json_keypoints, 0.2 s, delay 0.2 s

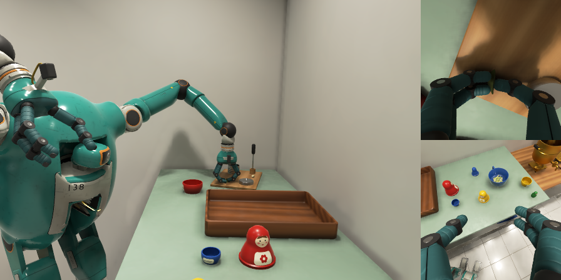R 465 -249 304, 68 19 -71, 26 -97 -1, 79, tips 0 -49 145, 12 47 147, -12 47 147. L 329 558 12, 0 -1 -100, 73 69 -1, 3, tips 0 12 128, 12 -8 131, -12 -8 131. Base. Camera 944 -537 404, -53 83 -16, 84 54 2
{"right": {"points": [383.9, -271.6, 389.6, 452.6, -201.5, 304.7, 478.1, -297.1, 304.0], "thumb": [0.0, -48.6, 145.4], "index": [11.5, 47.5, 146.6], "middle": [-11.5, 47.5, 146.6]}, "left": {"points": [329.3, 559.2, 132.2, 337.2, 565.8, 12.1, 320.6, 550.2, 12.3], "thumb": [0.0, 12.2, 128.2], "index": [11.5, -7.8, 130.5], "middle": [-11.5, -7.5, 130.6]}, "base": [0.0, 0.0, 0.000]}

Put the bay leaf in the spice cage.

{"right": {"points": [384.0, -271.6, 389.5, 452.6, -201.2, 304.6, 478.3, -297.4, 303.9], "thumb": [0.0, -48.9, 145.4], "index": [11.5, 47.9, 146.6], "middle": [-11.5, 47.9, 146.6]}, "left": {"points": [326.5, 564.4, 162.9, 335.1, 573.3, 43.1, 319.8, 560.3, 42.7], "thumb": [0.0, 10.5, 127.8], "index": [11.5, -5.4, 129.4], "middle": [-11.5, -5.2, 129.5]}, "base": [-0.1, -0.1, 0.000]}
